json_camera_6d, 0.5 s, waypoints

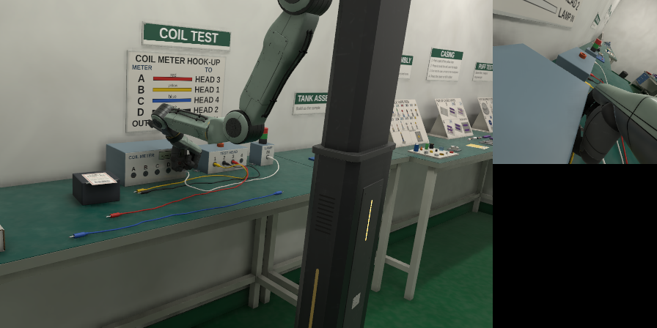R -240 30 1727, -16 93 33, 73 -11 67, 0, tips 21 43 128, 25 66 131, 8 54 76, -14 51 68. Base. Camera 510, 8 -97 -25
{"arm": {"position": [-0.240, 0.030, 1.727], "rotation": [-0.660, -0.349, 0.665, 0.734, -0.109, 0.671], "gripper": 0.000, "thumb": [0.021, 0.043, 0.128], "index": [0.025, 0.066, 0.131], "middle": [0.008, 0.054, 0.076], "ring": [-0.014, 0.051, 0.068]}, "base": [0.000, 0.000, 0.000]}

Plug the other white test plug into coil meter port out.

{"arm": {"position": [-0.244, 0.029, 1.731], "rotation": [-0.664, -0.349, 0.661, 0.730, -0.109, 0.675], "gripper": 0.000, "thumb": [0.025, 0.059, 0.120], "index": [0.028, 0.051, 0.122], "middle": [0.008, 0.054, 0.076], "ring": [-0.014, 0.051, 0.067]}, "base": [0.000, 0.000, 0.000]}
